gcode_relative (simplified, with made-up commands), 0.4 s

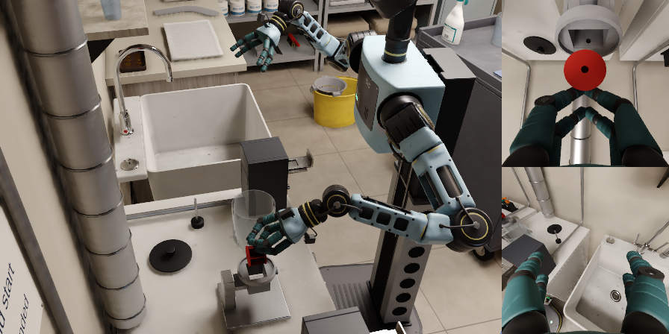R 433 -295 376, 68 49 -54, 60 -80 3, 112, tips 19 -66 131, 19 66 131, -19 66 131, -19 -66 131. L 465 400 227, 86 8 -50, -10 99 -2, 0, tips 19 4 130, 19 -7 131, -19 -4 130, -19 5 130. Base. Camera 528 1241 1131, -5 -78 -62, -100 7 -1

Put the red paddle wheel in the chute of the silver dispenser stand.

T2 G91 G1 X-0.8 Y-0.2 Z-12.9 A0.3 B0.5 C0.0 S0.0
T2 M100 (thumb) 0.0 10.7 8.5
T2 M100 (index) 0.0 -14.8 12.8
T2 M100 (middle) 0.0 -14.7 12.8
T2 M100 (ring) 0.0 15.8 13.0
